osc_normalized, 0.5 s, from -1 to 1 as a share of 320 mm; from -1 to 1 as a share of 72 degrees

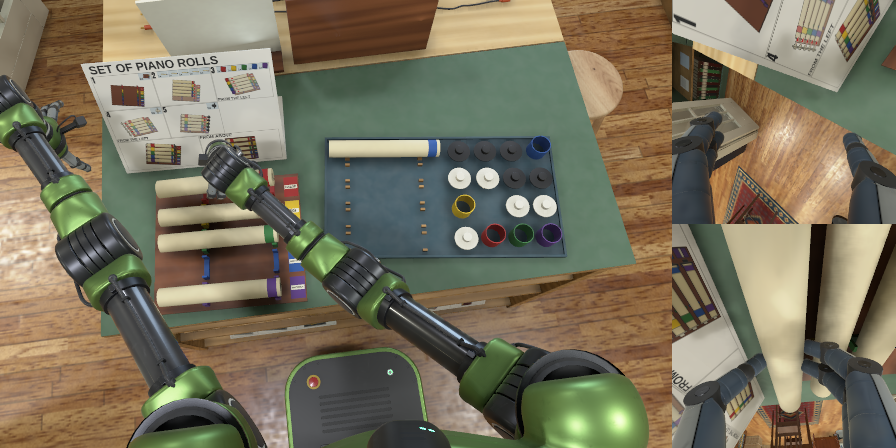R 649 291 81, 1 32 -95, -100 3 0, 35, tips 0 -26 145, 12 27 147, -12 25 146. L 746 586 195, 49 8 -87, -83 -26 -49, 126, tips 0 75 145, 12 -74 147, -12 -74 147. Base. Camera 159 47 1194, 30 -3 -95, -12 -99 0

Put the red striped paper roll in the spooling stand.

[-0.003, 0.000, -0.082, 0.030, -0.003, 0.001, 0.67, 0.000, -0.025, 0.009, 0.000, 0.025, 0.009, 0.000, 0.018, 0.006, 0.000, 0.000, 0.000, 0.000, 0.000, 0.000, -1.00, 0.000, 0.000, 0.000, 0.000, 0.000, 0.000, 0.000, 0.000, 0.000, 0.000, 0.000, 0.000]
